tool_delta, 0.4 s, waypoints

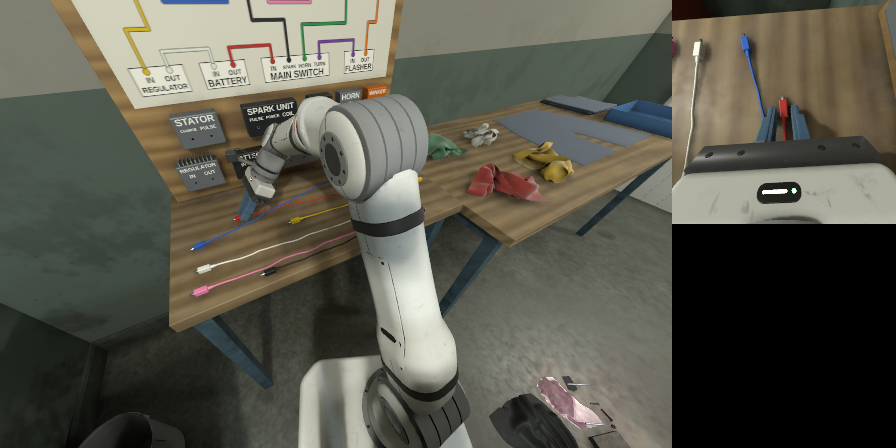R -260 420 470, -54 79 -30, -49 0 87, 20. Base. Camera 1255, 0 70 71, 100 0 0

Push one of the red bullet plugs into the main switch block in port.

R499500503500500500480 B500500500
